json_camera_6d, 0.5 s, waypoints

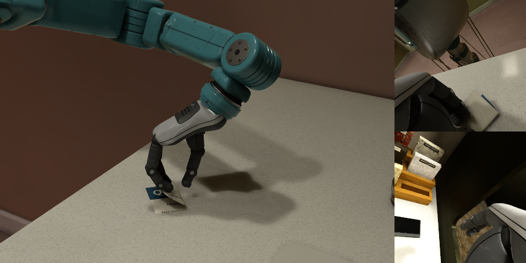R -308 108 355, -3 91 42, 39 40 -83, 96, tips 15 -12 123, 21 106 124, 4 106 125. L -32 76 862, -3 90 43, 98 -7 21, 15, tips 15 -32 125, 21 -62 125, 4 -62 125. Camera 470, 3 -91 -42
{"right": {"position": [-0.308, 0.108, 0.355], "rotation": [0.920, -0.142, 0.364, 0.390, 0.398, -0.831], "gripper": 0.096, "thumb": [0.015, -0.012, 0.123], "index": [0.021, 0.106, 0.124], "middle": [0.004, 0.106, 0.125]}, "left": {"position": [-0.032, 0.076, 0.862], "rotation": [-0.217, -0.421, 0.881, 0.976, -0.068, 0.208], "gripper": 0.015, "thumb": [0.015, -0.032, 0.125], "index": [0.021, -0.062, 0.125], "middle": [0.004, -0.062, 0.125]}}

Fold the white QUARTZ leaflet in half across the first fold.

{"right": {"position": [-0.307, 0.109, 0.355], "rotation": [0.920, -0.142, 0.365, 0.390, 0.398, -0.830], "gripper": 0.096, "thumb": [0.015, -0.012, 0.123], "index": [0.021, 0.106, 0.124], "middle": [0.004, 0.106, 0.125]}, "left": {"position": [-0.024, 0.073, 0.841], "rotation": [-0.298, -0.413, 0.861, 0.954, -0.103, 0.281], "gripper": 0.015, "thumb": [0.015, -0.032, 0.123], "index": [0.021, -0.063, 0.125], "middle": [0.004, -0.062, 0.125]}}
